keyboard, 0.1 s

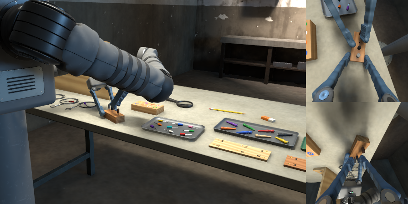R -151 402 1258, -53 82 22, -38 0 -93, 20. L -190 449 1291, 35 82 -45, -79 0 -61, 44. Camera 1275, 1 30 95, 100 -2 0

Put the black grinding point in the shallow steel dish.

R> a1 f4 L> x8
